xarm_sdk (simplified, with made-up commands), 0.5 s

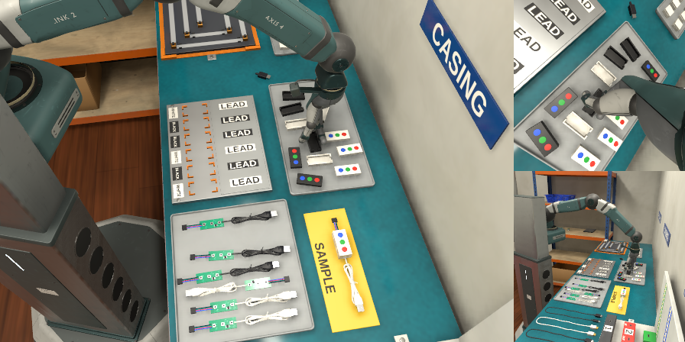R 229 -584 23, -57 -20 -80, 75 27 -60, 0, tips 53 58 110, 20 42 63, 5 46 118. Base. Camera -434 -565 846, 56 11 -82, 18 -98 -1
arm.set_servo_cartesian([229.2, -583.7, 22.9, -143.0, 0.1, 109.5])
arm.set_gripper_position(0)
arm.move_thumb(53.3, 57.6, 109.8)
arm.move_index(20.3, 42.2, 63.3)
arm.move_middle(5.1, 46.2, 118.5)
base.move(0.0, 0.0, 0.0)

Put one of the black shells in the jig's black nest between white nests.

arm.set_servo_cartesian([229.1, -583.2, 8.3, -143.0, 0.2, 109.5])
arm.move_thumb(53.5, 55.0, 110.3)
arm.move_index(20.2, 42.0, 64.0)
arm.move_middle(5.1, 46.1, 118.5)
base.move(0.1, 0.0, 0.0)
